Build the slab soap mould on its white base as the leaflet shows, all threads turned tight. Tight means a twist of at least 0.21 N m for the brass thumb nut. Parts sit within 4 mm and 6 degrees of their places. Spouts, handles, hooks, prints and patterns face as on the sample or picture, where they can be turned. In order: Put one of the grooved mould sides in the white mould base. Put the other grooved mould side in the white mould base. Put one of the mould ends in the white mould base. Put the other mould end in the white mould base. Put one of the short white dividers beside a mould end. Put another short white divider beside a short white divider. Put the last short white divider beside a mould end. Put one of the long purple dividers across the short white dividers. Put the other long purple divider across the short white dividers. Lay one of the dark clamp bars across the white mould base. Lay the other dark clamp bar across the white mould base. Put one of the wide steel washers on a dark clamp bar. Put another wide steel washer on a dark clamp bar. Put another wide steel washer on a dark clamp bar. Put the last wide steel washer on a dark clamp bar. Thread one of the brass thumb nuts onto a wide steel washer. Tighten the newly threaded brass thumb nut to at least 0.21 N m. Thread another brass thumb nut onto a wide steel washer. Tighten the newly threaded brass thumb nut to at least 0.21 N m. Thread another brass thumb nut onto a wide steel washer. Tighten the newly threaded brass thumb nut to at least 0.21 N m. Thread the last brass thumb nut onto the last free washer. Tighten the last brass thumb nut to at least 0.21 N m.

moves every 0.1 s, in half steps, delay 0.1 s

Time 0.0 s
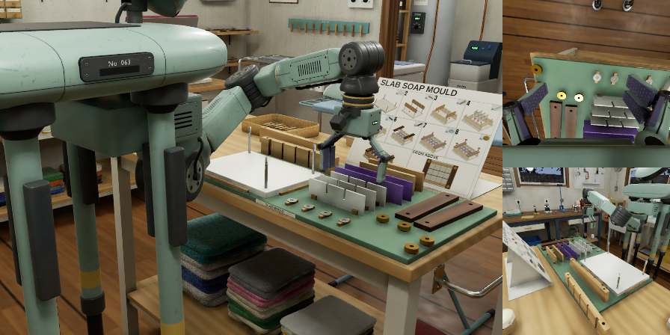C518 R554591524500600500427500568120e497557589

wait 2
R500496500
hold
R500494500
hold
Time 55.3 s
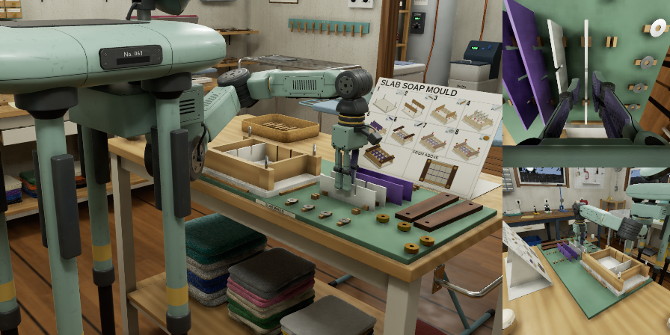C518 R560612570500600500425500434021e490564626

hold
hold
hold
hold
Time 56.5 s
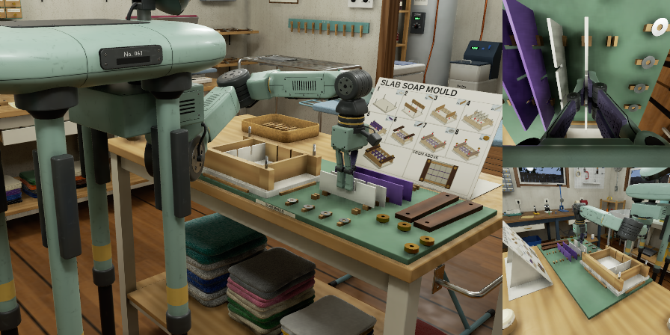C518 R560610571500600500426500433003e489563626

R438410558499450502500
R419408577499434502500
R410414585499426502500
R403434588501424503500
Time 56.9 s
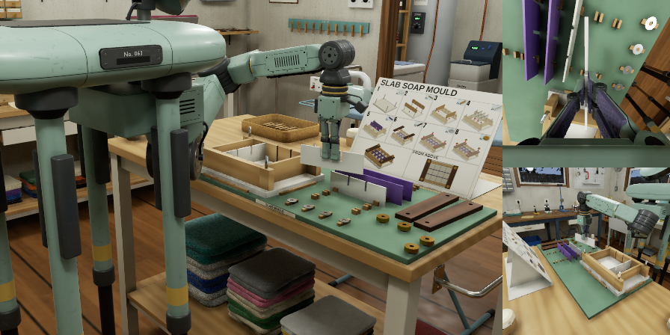C518 R549593582501600500451500413003e473553627

R401456591501422503500
R403480592501420503500
R401498594499418502500
R405516589502422501500
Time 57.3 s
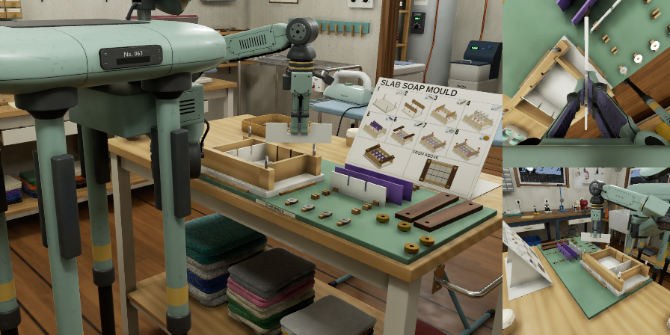C518 R529583600500600500504500400003e446548626

R406532587502426501500e387520477
R418546576502434501500
R433552562499446502500
R460542538499466502500
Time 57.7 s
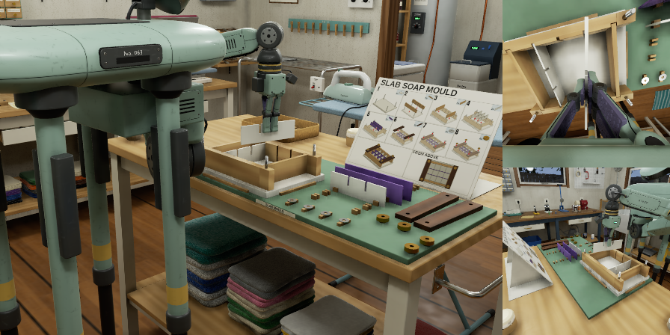C518 R510588617501600500553500415003e423552621

R478524520500484500500
R493510507502494501500
hold
hold
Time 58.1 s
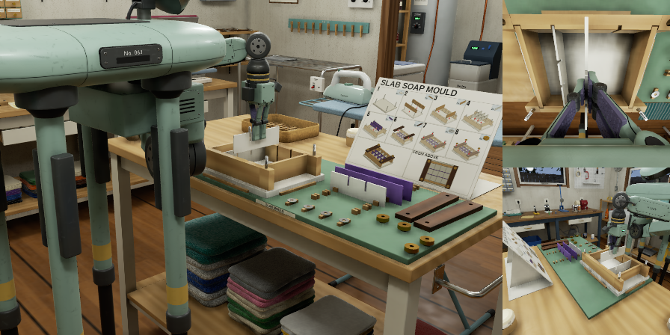C518 R504594623500600500567500425003e416554619

hold
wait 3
R500502500501500498500
R500506500
R500508500
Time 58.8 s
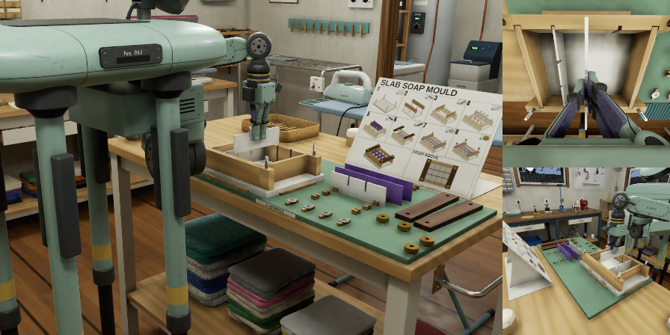C518 R505594623500600500566500425003e416554619

R502508501
R502508501
R500508500
hold
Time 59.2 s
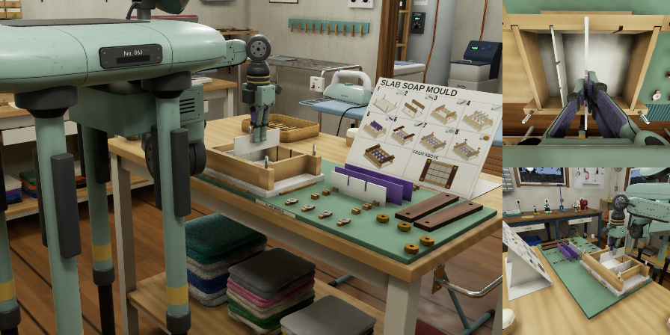C518 R505596623500600500566500425003e416555620

hold
hold
R500506500
R500514500
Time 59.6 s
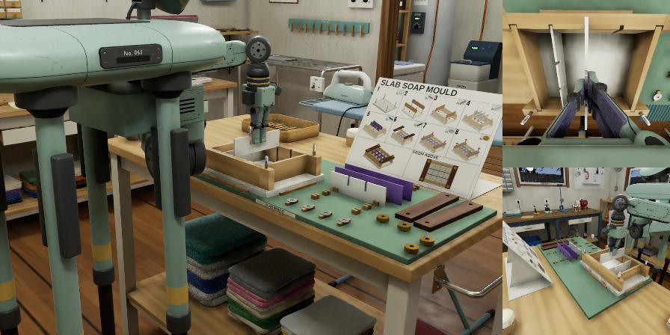C518 R505597623500600500566500425003e416555620

R500528500
R500540500
R499548502
R499548502
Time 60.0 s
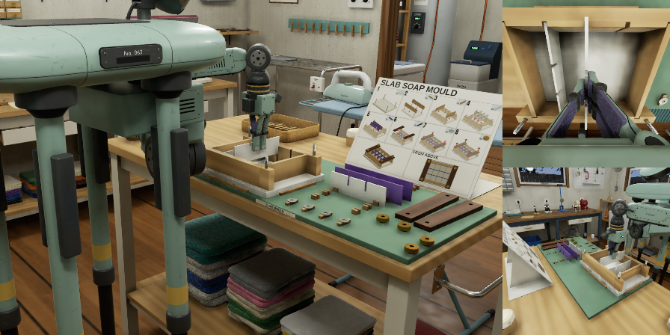C518 R505603623500600500567500425003e416557620

R500536500
R500520500
R500508500
R500504500500500500512
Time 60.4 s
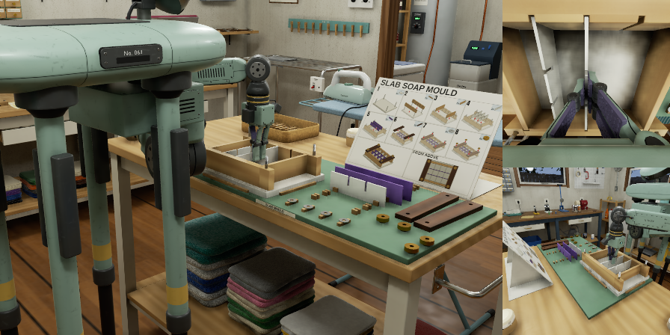C518 R505610623500600500566500425003e415560621

hold
hold
hold
hold
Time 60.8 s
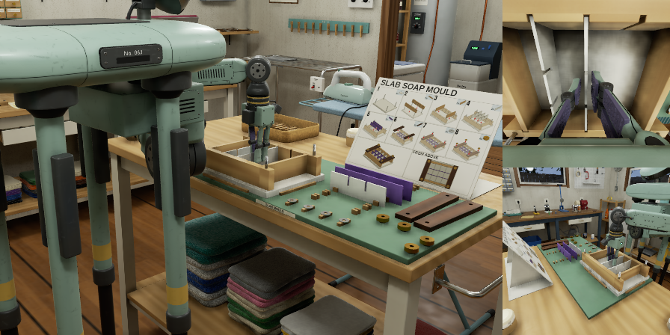C518 R505610623500600500566500425018e415561621

hold
hold
R500492500
R500482500
R501464498
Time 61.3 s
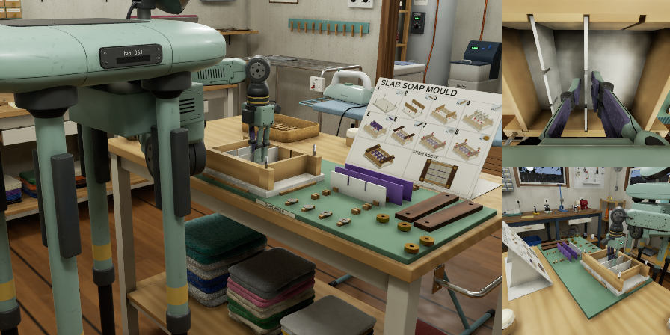C518 R505609623500600500566500425018e415561621

R505450496500504500500
R520450487500514500500
R536462476500526500500
R562480456500544500500
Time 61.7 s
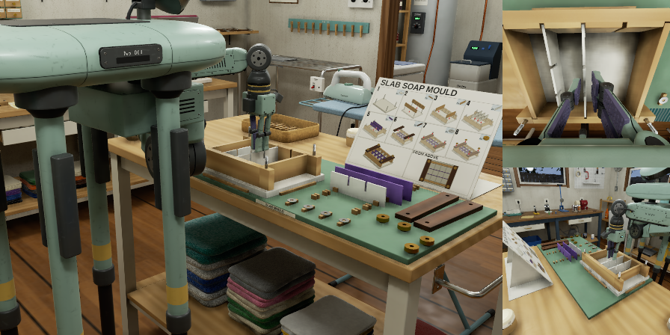C518 R506601622500600501564500423018e417557621

R581494442500556500503
R595500430500568500503
R601500428500572500500
R604500428500574500500
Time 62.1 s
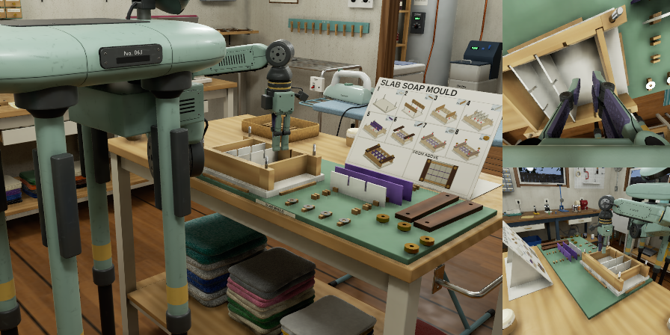C518 R521598611500600500531500405021e434555627

R606500424500574500500
R606500424500574500500
R602500427500572500500
R601502428498572499500
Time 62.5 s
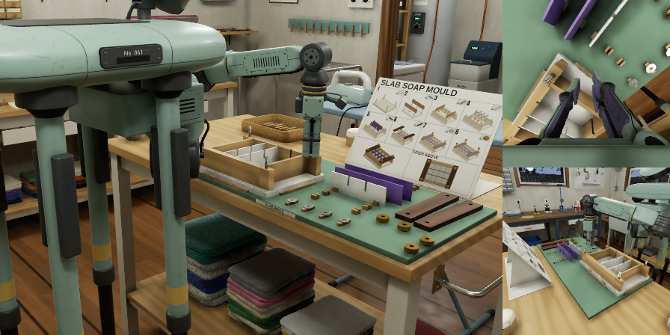C518 R543598596499600500479500402021e461555630

R599506432499570497500
R586520441499560497500
R567530452501548498500
R542530470500532500500
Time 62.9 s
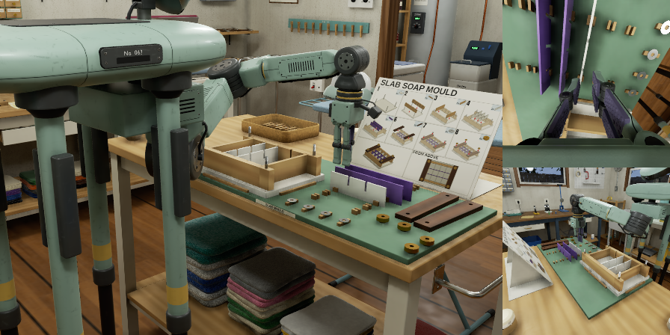C518 R562599582499600500436500423021e485557626

R522520488499514497500
R508510495499504497500
R503504499
hold
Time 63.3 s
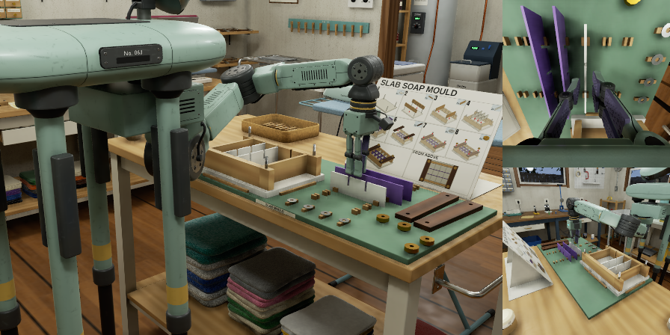C518 R568604577500600500425500434021e492560624

hold
hold
R500504500
R502508501
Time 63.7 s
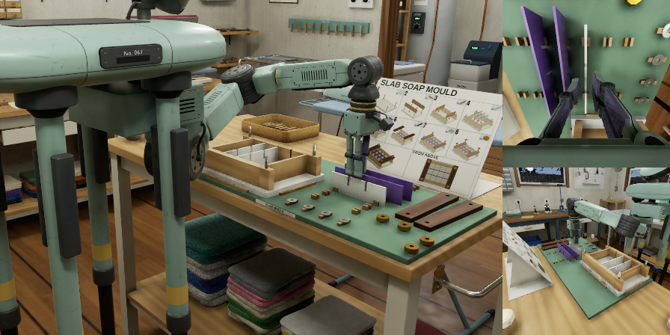C518 R568604577500600500425500433021e492560624

R502522501
R502534501
R499540502e502530508
R499538502e500526507
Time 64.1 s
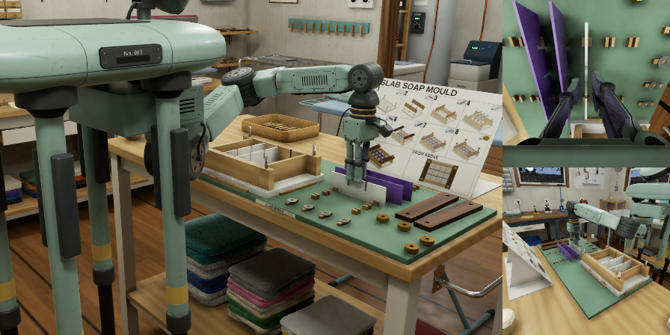C518 R568608578500600500425500433021e493562624

R500528500
R500516500500500500479
hold
R500500500
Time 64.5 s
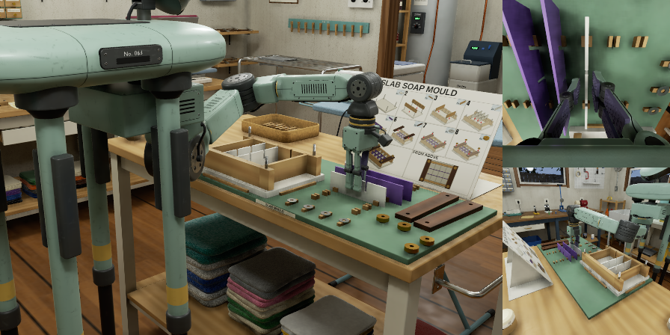C518 R568614578500600500426500433018e493566626

hold
hold
hold
hold
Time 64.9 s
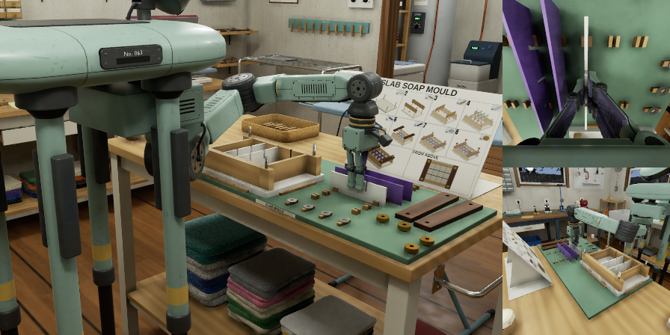C518 R568614578500600500425500433003e493566626

hold
R500492500
R499482502
R492458505500494500500
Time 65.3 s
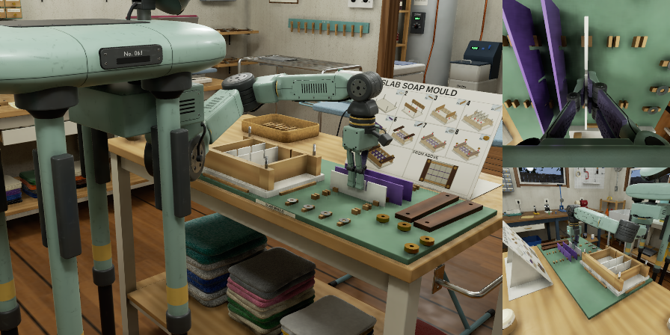C518 R568613578500600500425500433003e493566625

R481436512500484500500
R458416526500466500500
R436408543500448500500
R418408553500432500500
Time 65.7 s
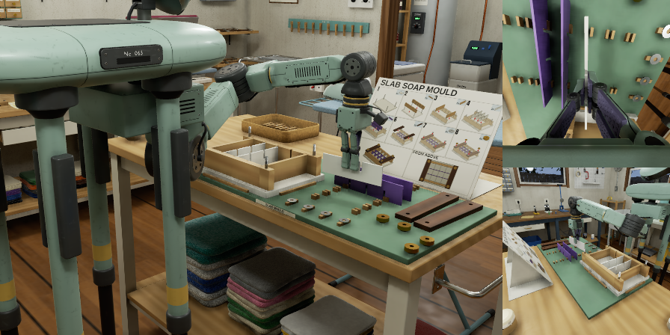C518 R564602580500600500434500425003e488559625

R408412558499424502500
R400428563499418502500
R400450563499418502500
R399476564499416502500
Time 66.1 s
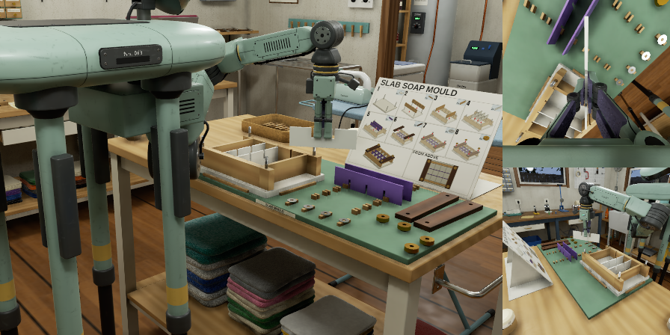C518 R544583593501600500485500401003e466549626

R399496564499416502500
R402522559499422502500
R408540558499424502500
R424552547499438502500
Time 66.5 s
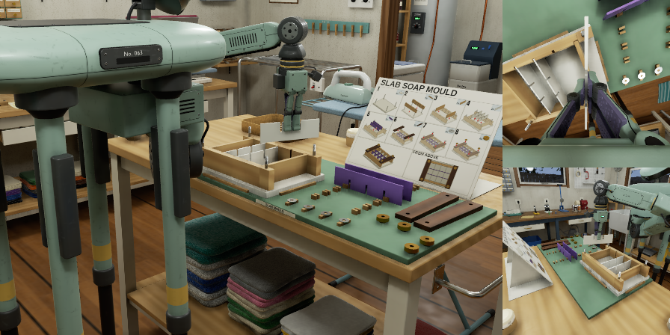C518 R524584606501600500542500409003e441546624

R445554536501454503500
R468542520502474501500
R485526509500488500500
hold
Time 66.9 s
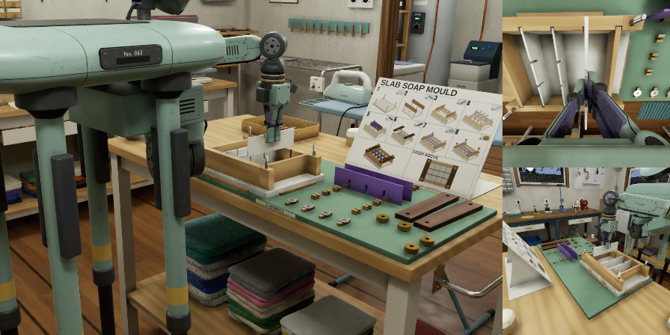C518 R514593612500600500566500425003e426548621

hold
hold
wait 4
R502504501
R502506501502500501500
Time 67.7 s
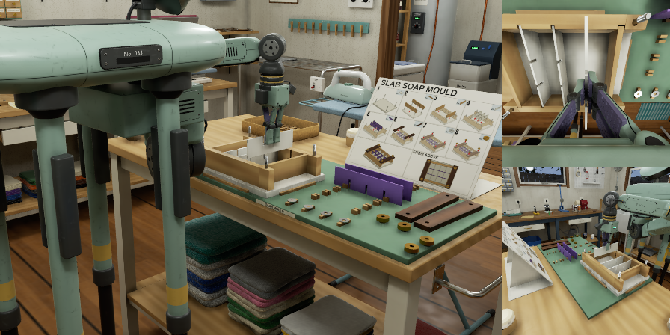C518 R514594612500600500566500425003e425549621

R502510501
R500510500
R500508500
R500506500
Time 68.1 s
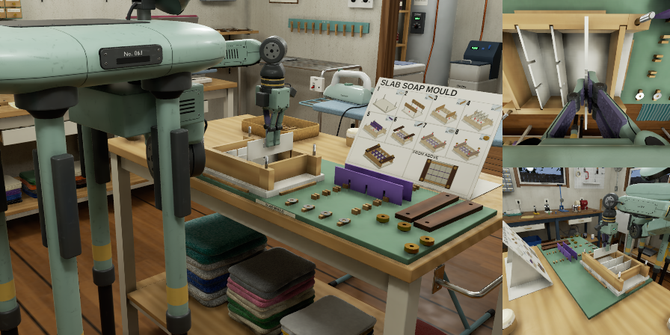C518 R514596612500600500566501425003e425549621

hold
hold
hold
R500506500
R500514500
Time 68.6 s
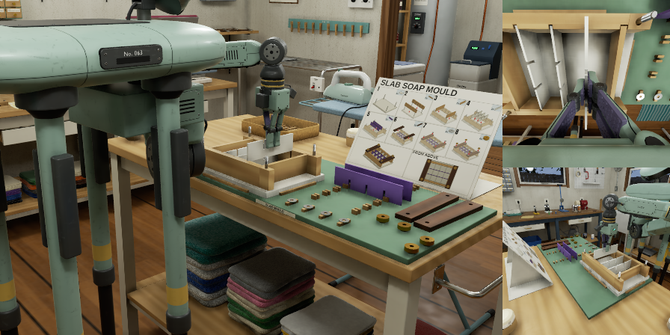C518 R514597612500600500566501425003e425550621

R500530500
R500542500
R500548500
R500546500
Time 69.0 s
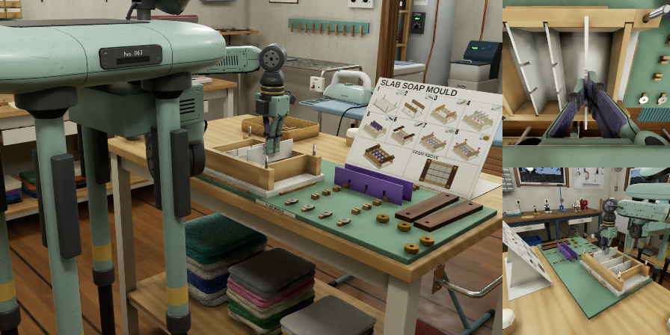C518 R514602612500600500566501425003e425552622

R500534500
R500520500
R500508500
R500504500500500500512
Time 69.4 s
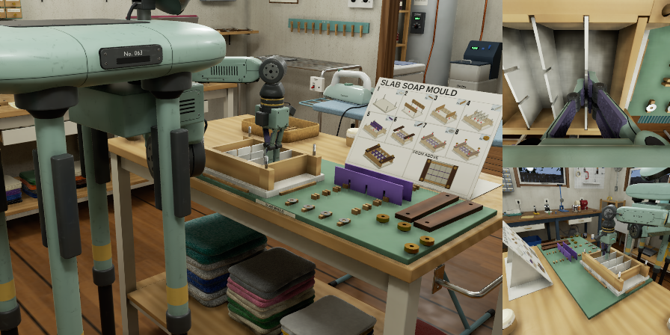C518 R514609612500600500566500425003e424554623

hold
R500502500
hold
hold
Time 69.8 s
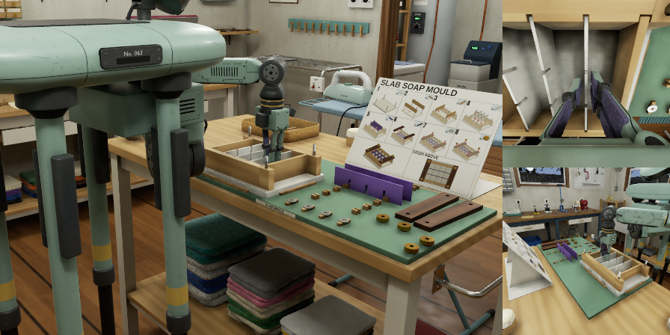C518 R514610612500600500566500425018e424555623

hold
hold
hold
hold
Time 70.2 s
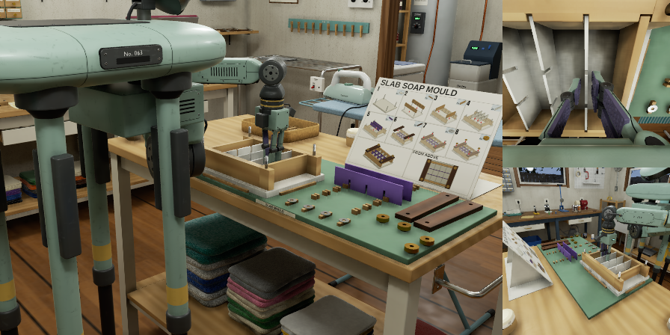C518 R514610612500600500566500425018e424555623

hold
R500498500
R500492500
R500482500
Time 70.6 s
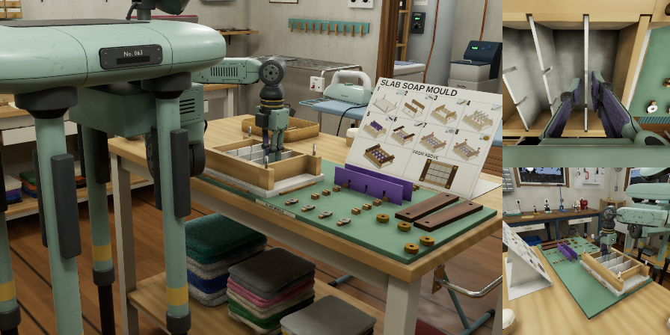C518 R514610612500600500566500425018e424555623

R506460499500504500500e507492500
R516436493500512500500
R541424483500532500500
R568426474500552500503
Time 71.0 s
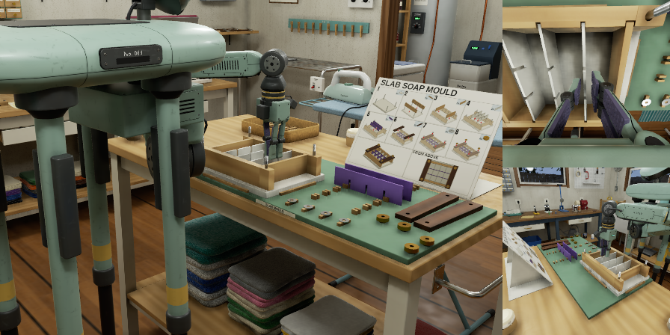C518 R514604612500600500565500424018e426553623

R596446463500574500503
R615470456500590500500
R628492450500600500500
R629506451500600500500
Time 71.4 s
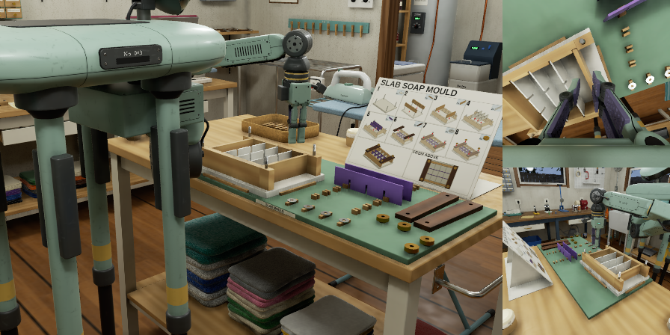C518 R532590605500600500521500402021e447550627

R629526451500600500500
R624544452501596498500
R609558457501586498500
R589560463501570498500
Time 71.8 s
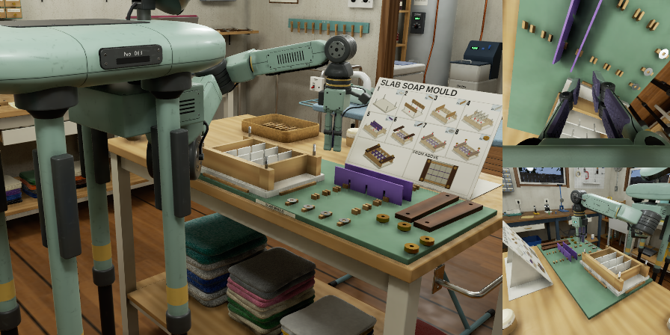C518 R555593596499600500462499408021e477556628

R556544478501544498500
R530528490499524497500
R513512498
hold
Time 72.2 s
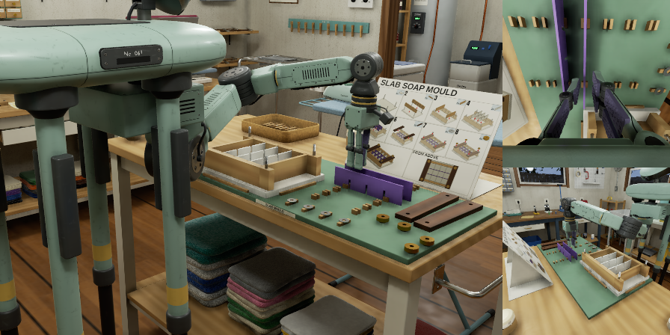C518 R571604590499600500426499433021e491562625

R500500500
hold
hold
hold
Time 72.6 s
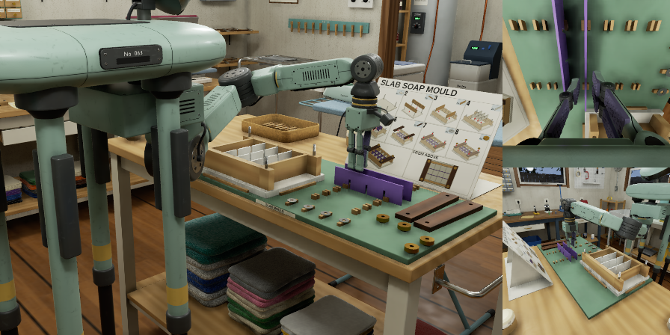C518 R572604590500600500425500433021e491563625

R500504500
R500510500
R501522503
R501532503
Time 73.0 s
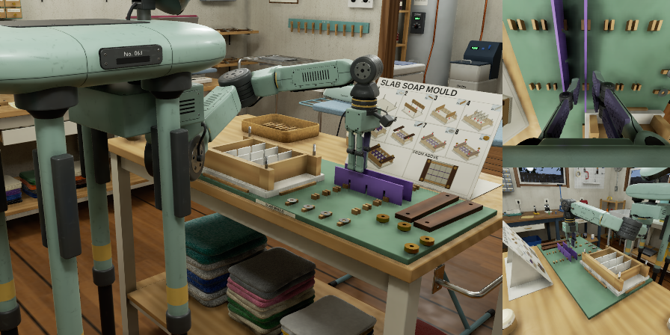C518 R572605590500600500425500433021e491563626

R500540500
R500538500
R500528500
R500516500500500500479
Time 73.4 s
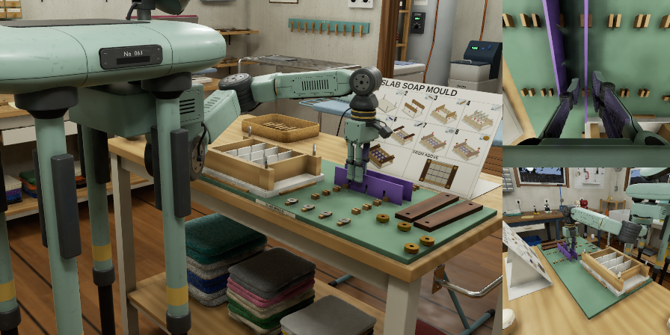C518 R572613590500600500425500433021e490566627

hold
R500500500
hold
hold
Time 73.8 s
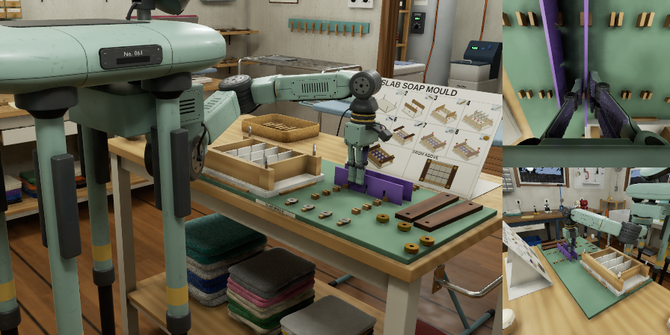C518 R572614590500600500425500433005e490567627

hold
hold
hold
R500494500
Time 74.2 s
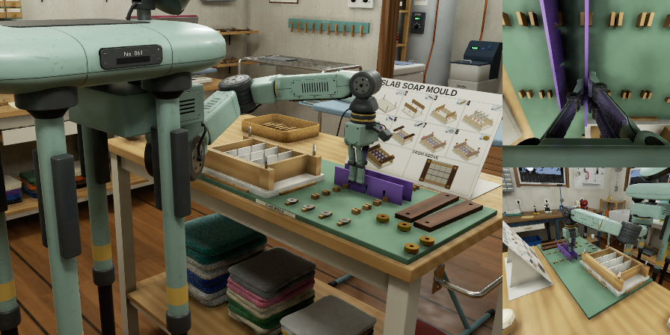C518 R572614590500600500425500433003e490567627

R500484500
R500462500
R500440500
R500418500
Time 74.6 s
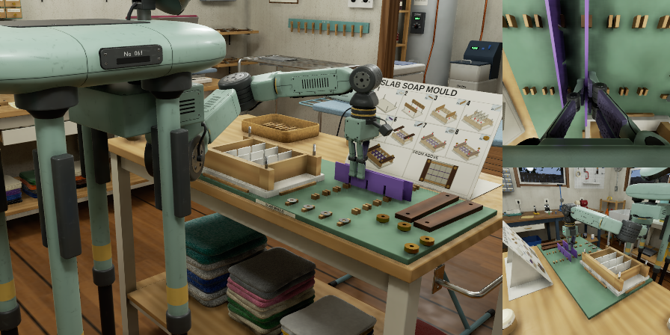C518 R572609590500600500425500433003e490566626

R496412502
R481408512
R462416523
R437432541
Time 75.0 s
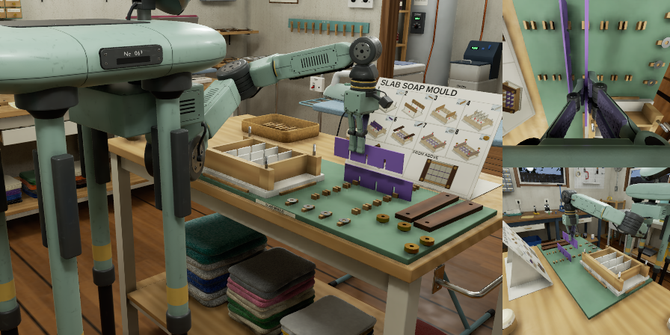C518 R569591592500600500425500433003e490557624

R415452553
R399474564e392486522
R390490571e380490519
R391500569e382504516
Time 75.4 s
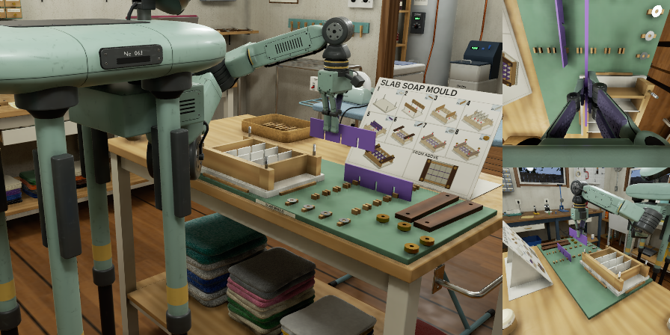C518 R554583601501600500425501433003e473553627

R391502569e379502505
R390504571e375496493
R390506571
R390518571e382508481
